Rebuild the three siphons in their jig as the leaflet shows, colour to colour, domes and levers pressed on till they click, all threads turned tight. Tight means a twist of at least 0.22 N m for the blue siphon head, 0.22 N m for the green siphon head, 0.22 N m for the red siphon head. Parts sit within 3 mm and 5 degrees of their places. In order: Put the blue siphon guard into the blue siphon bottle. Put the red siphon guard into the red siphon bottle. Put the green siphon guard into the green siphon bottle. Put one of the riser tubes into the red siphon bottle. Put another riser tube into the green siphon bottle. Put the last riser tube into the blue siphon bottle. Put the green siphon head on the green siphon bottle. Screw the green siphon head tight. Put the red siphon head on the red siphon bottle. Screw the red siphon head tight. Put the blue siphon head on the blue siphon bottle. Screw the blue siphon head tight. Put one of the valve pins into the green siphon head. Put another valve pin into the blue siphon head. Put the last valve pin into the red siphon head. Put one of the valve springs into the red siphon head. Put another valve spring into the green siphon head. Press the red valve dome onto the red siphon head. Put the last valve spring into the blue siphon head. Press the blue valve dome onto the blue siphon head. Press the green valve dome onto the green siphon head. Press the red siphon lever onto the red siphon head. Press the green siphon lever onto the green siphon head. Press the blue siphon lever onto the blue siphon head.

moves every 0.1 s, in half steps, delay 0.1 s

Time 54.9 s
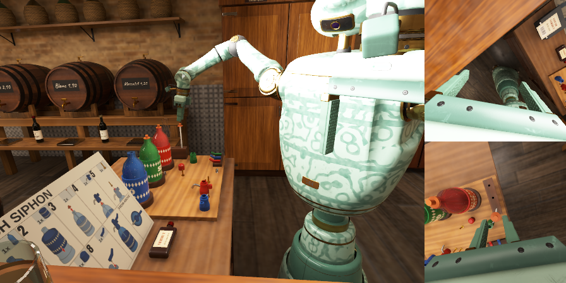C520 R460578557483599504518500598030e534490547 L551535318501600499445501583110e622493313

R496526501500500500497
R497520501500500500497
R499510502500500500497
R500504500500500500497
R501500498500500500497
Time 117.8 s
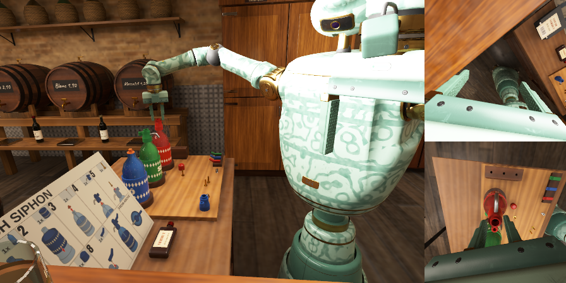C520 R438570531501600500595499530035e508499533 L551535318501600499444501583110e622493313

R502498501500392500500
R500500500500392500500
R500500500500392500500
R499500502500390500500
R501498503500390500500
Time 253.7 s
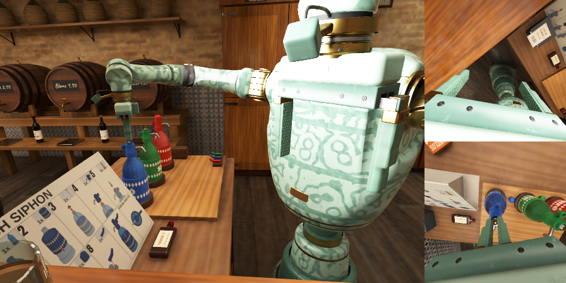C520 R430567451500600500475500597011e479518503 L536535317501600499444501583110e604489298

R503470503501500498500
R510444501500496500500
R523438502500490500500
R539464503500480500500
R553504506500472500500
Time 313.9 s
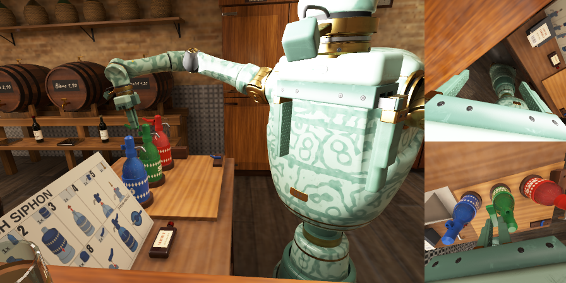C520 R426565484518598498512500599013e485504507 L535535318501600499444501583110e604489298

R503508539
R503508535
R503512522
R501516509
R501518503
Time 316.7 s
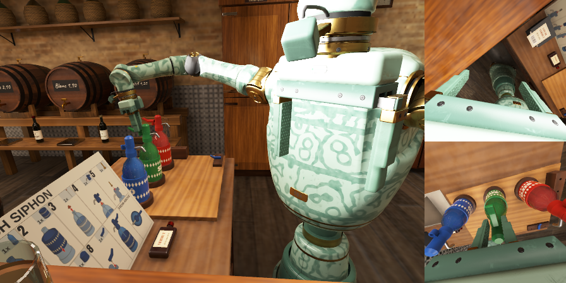C520 R426570492518598498512500599027e486507511 L535535318501600499444501583110e604489298

hold
hold
R502476501
R504452501
R511436506
R521436512
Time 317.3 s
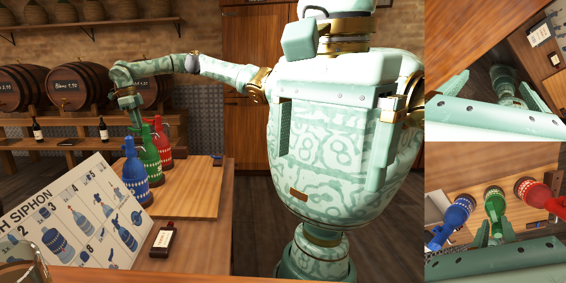C520 R426566493518598498512499599027e487505511 L535535318501600499444501583110e604489298

R538456524
R551486535
R546508531e538544556
R535516521
R528518516
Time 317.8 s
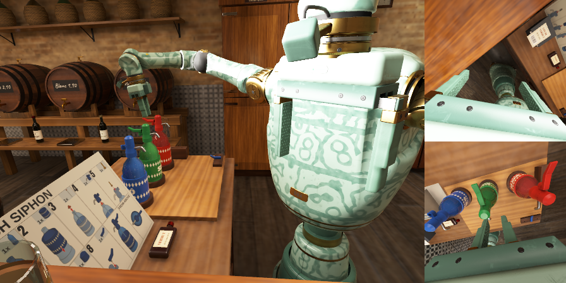C520 R436557499517598498512500599027e495507521 L535535318501600499444501583110e604489298

R528518516
R528516516e521536524
R526516516500498500500e521516520
R528518516
R540528525e543464523
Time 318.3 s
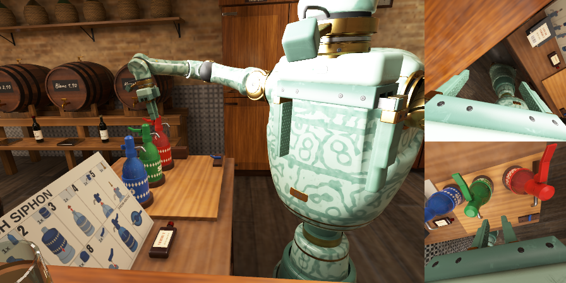C520 R442562503518598498512500599027e501516528 L535535318501600499444501583110e604489298

R557540537e558446527
R569548545500500500503
R580554551
R588562556
R592564559
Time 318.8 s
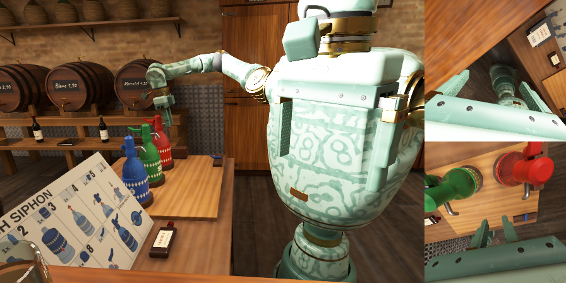C520 R457572512517599498511500599030e516505534 L535535318501600499444501583110e604489298

R592564559
R592564559501498498500e567490515
R592564559e564496512
R592564559e560498510
R592562558e555498506
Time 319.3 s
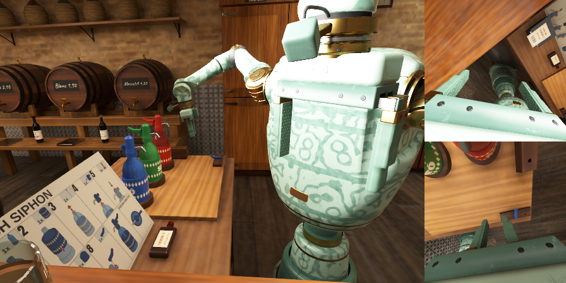C520 R482590527518598498510500599030e535501539 L535535318501600499444501583110e604489298

R590562557e551502507
R583560552e542508506
R566556542e528514505
R546552527
R525542513
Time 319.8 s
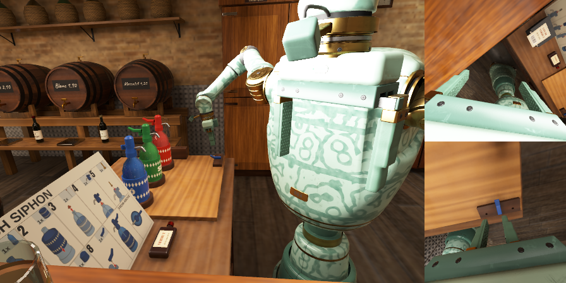C520 R504606541518598498511500599030e547502541 L536535318501600499444501583110e604489298

R513530507
R506516502
hold
hold
hold
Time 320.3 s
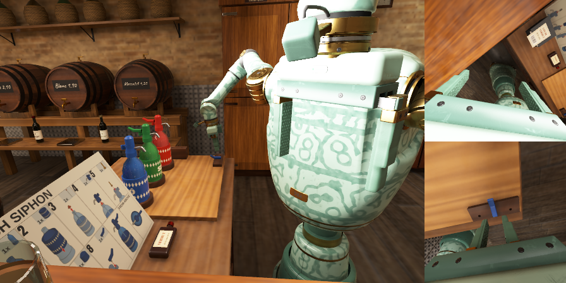C520 R507613542518598498511500599030e546505541 L535535318501600499444501583110e604489298

hold
R503516499
R503534497
R505542498
R505540498
R507534498e494524504
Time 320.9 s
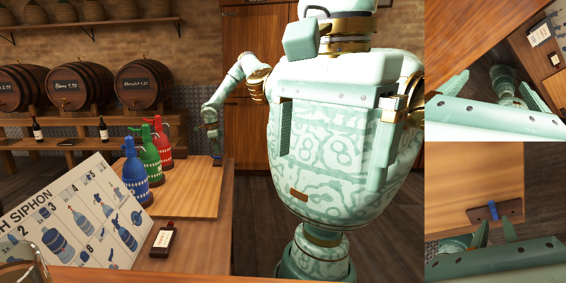C520 R508619542518598498511500599030e544508542 L535535318501600499444501583110e604489298

R504526499
R502514501
hold
hold
R502498501500498500470
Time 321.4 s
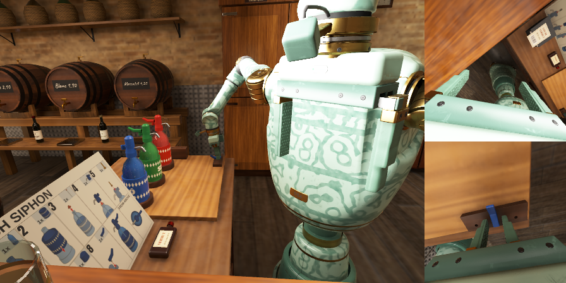C520 R509625542518598498511500599030e542512543 L535535318501600499444501583110e604489298

hold
hold
hold
hold
hold
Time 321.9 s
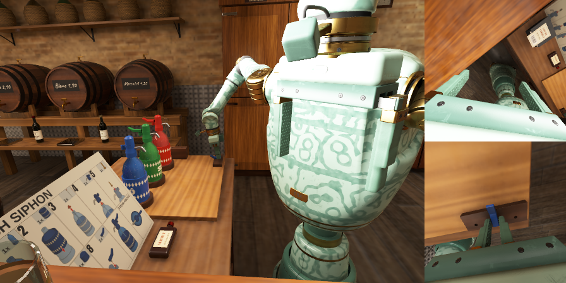C520 R509625542518598498510500600013e542512543 L535535318501600499444501583110e604489298

hold
hold
R500484500
R500464500
R501436498
R498416495
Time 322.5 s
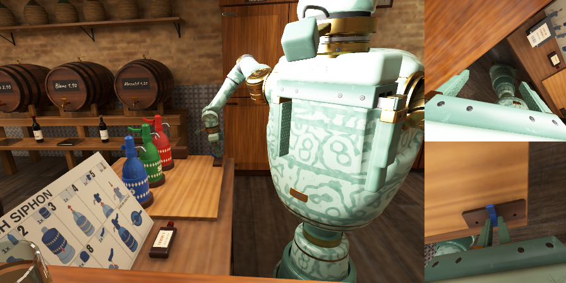C520 R509621542518598499510500600013e544510542 L535535318501600499444501583110e604489298

R484410480e527452488
R467416461
R447430439
R431442423
R424448414e453500496
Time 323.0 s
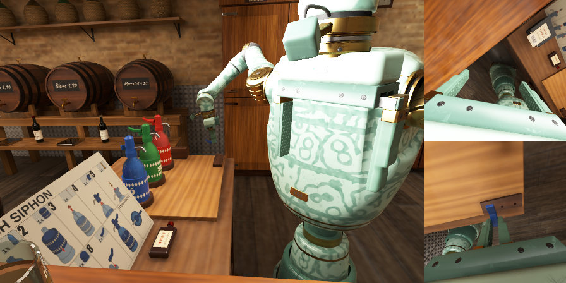C520 R502600534518598499510499600013e547498539 L536535318501600499444501583110e604489298

R425448412e448508497
R425448412e442512497
R425448412e432514493
R425448412e429522492
R425448412
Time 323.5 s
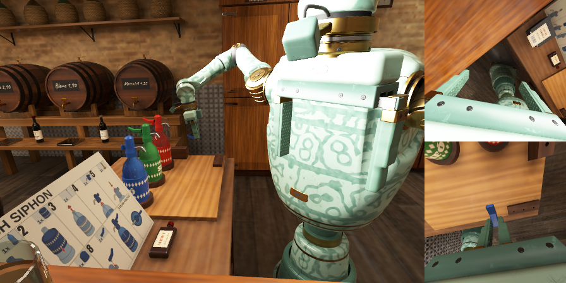C520 R482586512518598499510499600013e532500538 L535535318501600499444501583110e604489298

R425448412
R425448412
R423448412
R424450414e403584462
R437458427e415606460
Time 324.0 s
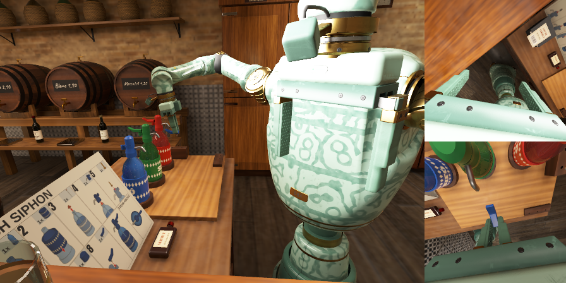C520 R462572490518598499509499600013e510509533 L535535318501600499444501583110e604489298

R448466442e420616449
R455472448498502499500
R453468441
R449464434
R442458429
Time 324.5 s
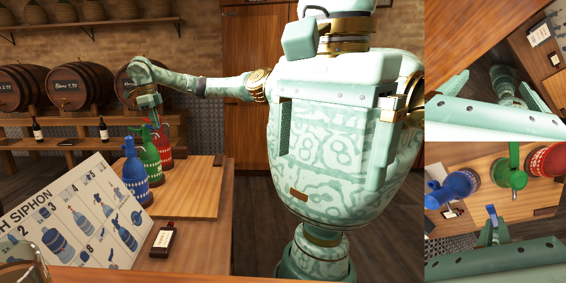C520 R448563474519598498510500600013e490532519 L535535318501600499444501583110e604489298

R435454424
R430450421e446442407
R432458421e455444404
R437474427e467452408
R450506442e477476426
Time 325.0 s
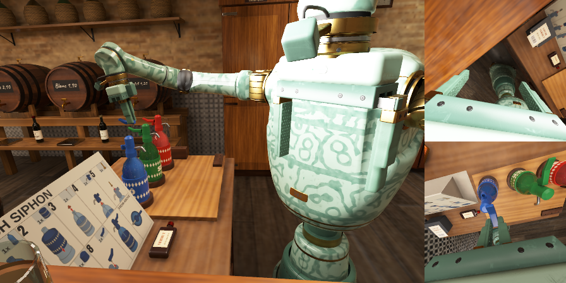C520 R431552455519598499510499600013e475521496 L535535317501600499444501583110e604489298

R463532460e484502448
R477550475e492516474
R488558487e496520492
R496550494e501520504
R499536497e502512507
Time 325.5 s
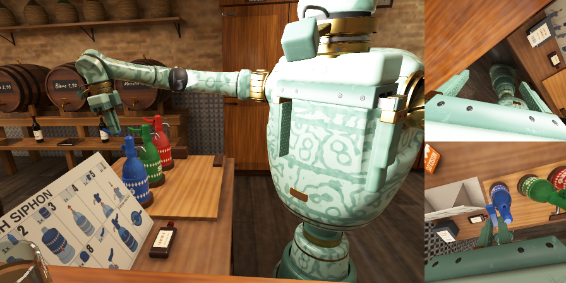C520 R422560445519598499510499600013e472520484 L535535318501600499444501583110e604489298

R500520500e501506504
Re502500505
R502500501
hold
hold
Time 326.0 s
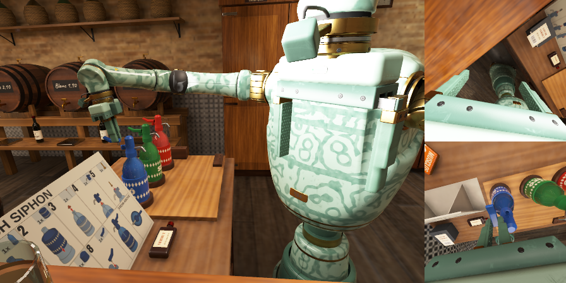C520 R422565445518598498510500600013e472522485 L535535317501600499444501583110e604489298

hold
hold
R501500515
R502504530500502500500
R502506537
R503508533500502500500
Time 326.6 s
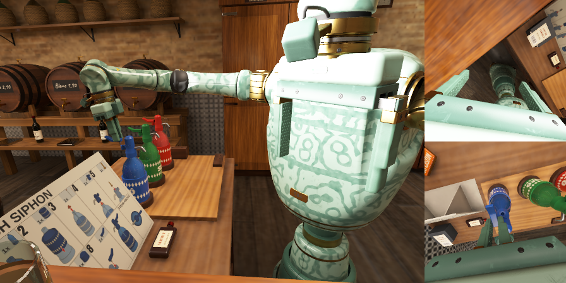C520 R422566448518598498511500599013e472522487 L535535317501600499444501583110e604489298

R502512520
R501514509
R501516503
R502516501
R500518500
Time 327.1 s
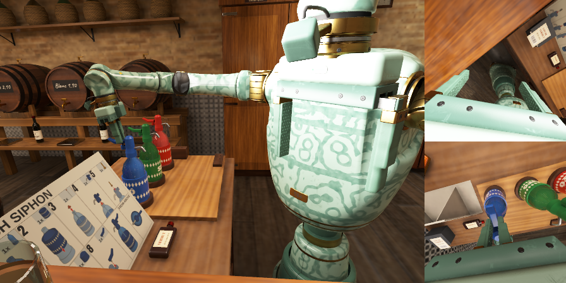C520 R422570452518598498511500599013e473524491 L535535317501600499444501583110e604489298

R500518500
R500520500
R500524500
hold
hold
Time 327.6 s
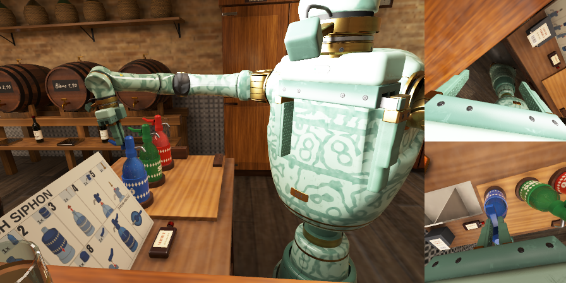C520 R422571452518598498511500599013e473525491 L536535318500600499444501583110e604489298

R502512501
R502502501
R502500501
R502498501
hold
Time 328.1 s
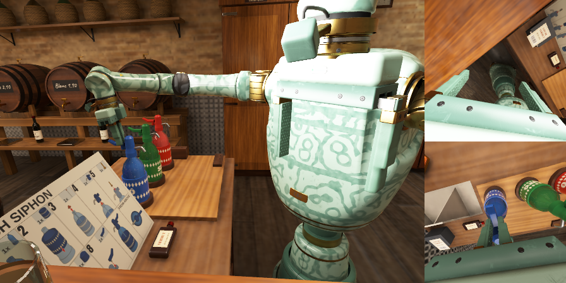C520 R422571452518598498511500599013e473525491 L535535318501600499444501583110e604489298

hold
hold
R502496501
hold
hold
hold
hold
R502498501
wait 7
R502498501500500500514
hold
hold
hold
